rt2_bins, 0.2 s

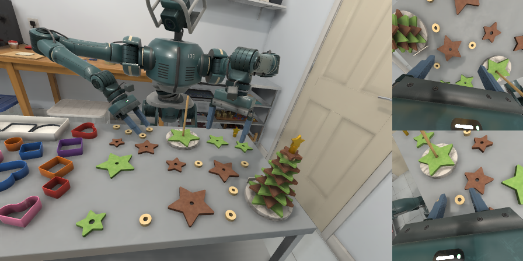R 405 -138 846, 29 65 -70, 91 -41 0, 55. L 571 122 939, 11 -6 -99, -69 -72 -3, 104. Base. Camera 1021 -86 1205, -84 22 -50, 17 98 15

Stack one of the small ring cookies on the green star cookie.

0 128 128 128 128 128 128 132 145 114 122 115 110 146 18 128 128 128
